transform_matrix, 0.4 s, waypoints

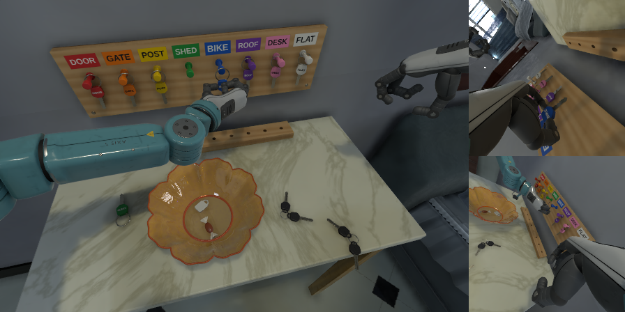R 447 -402 238, 0 0 -100, 80 60 0, 20, tips 17 22 106, 17 72 108, 6 43 74. L 657 -95 214, 100 1 0, -1 100 0, 11, tips 17 -28 107, 18 -64 108, 6 -44 66. Base. Head -13 49. Camera 175 -17 504, 64 -14 -75, -22 -98 0
right matrix: -0.602 0.799 0.001 0.447 0.799 0.602 0.003 -0.402 0.002 0.003 -1.000 0.238; gripper: 0.020; thumb: 0.017 0.022 0.106; index: 0.017 0.072 0.108; middle: 0.006 0.043 0.074
left matrix: -0.002 -0.008 1.000 0.657 -0.001 1.000 0.008 -0.095 -1.000 -0.001 -0.002 0.214; gripper: 0.011; thumb: 0.017 -0.028 0.107; index: 0.018 -0.064 0.108; middle: 0.006 -0.044 0.066
base: 0.000 0.000 0.000
head: -0.219 0.854

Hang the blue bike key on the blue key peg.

right matrix: -0.602 0.798 0.001 0.448 0.798 0.602 0.003 -0.402 0.002 0.003 -1.000 0.238; index: 0.016 0.072 0.108
left matrix: -0.003 -0.007 1.000 0.686 -0.002 1.000 0.007 -0.096 -1.000 -0.002 -0.003 0.214; gripper: 0.009; thumb: 0.017 -0.030 0.106; index: 0.019 -0.061 0.107
